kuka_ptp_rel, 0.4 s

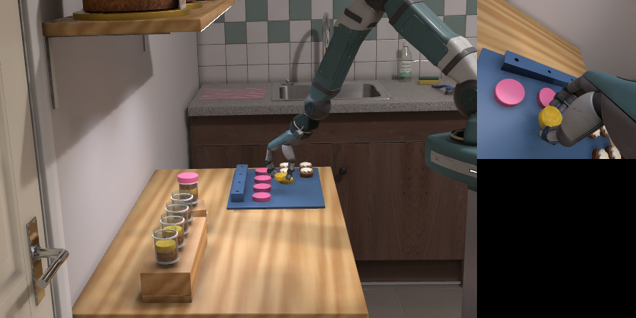R joints 63 40 113 -11 0, 327 -485 66, 0 0 -100, 46 -89 0, 34, tips 16 21 124, 21 70 125, 4 70 125. Torso joints 696. Base. Camera 1239 1236 643, -40 -88 -26, -91 42 -3

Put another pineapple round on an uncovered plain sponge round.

PTP_REL {A1 -9.43, A2 -4.96, A3 3.23, A4 1.79, A5 0.17}
GRIP(19.0)
SET_thumb({thumb_x -0.1, thumb_y 2.5, thumb_z -0.2})
SET_index({index_x 0.1, index_y -1.0, index_z -0.7})
